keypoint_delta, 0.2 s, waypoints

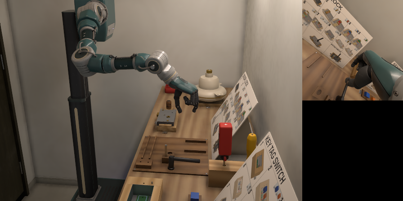R 132 483 1205, 6 100 -5, 100 -6 -8, 25, tips 15 17 124, 15 70 125, 6 44 74, -10 40 66, -21 39 60. Base. Camera 693, -1 35 94, 100 2 0

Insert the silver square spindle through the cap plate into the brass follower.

R464534483503499504485502503t500509500i500496500m500499500r500500500l499500500 B500500500
